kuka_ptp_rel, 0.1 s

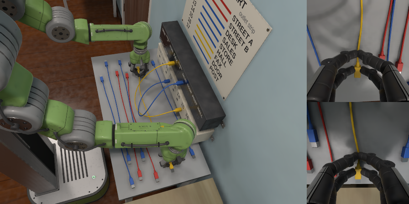R joints 13 3 20 68 145 109 132, 483 -291 39, 0 0 -100, 100 0 0, 0, tips 18 -3 147, 18 6 146, -18 12 146, -18 -11 145. L joints -3 -11 48 47 32 -101 27, 482 177 40, 0 0 -100, -99 13 0, 0, tips 19 4 146, 18 -5 146, -18 -12 145, -18 11 145. Torso joints 801. Base. Camera 254 -530 925, 23 49 -84, 95 -29 10

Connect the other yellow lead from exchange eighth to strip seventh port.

R: PTP_REL {A1 -0.27, A2 -1.23, A3 1.28, A4 1.07, A5 -1.05, A6 1.62, A7 -4.16}
L: PTP_REL {A1 -1.38, A2 -3.68, A3 2.84, A4 2.71, A5 1.29, A6 -2.71, A7 -0.92}
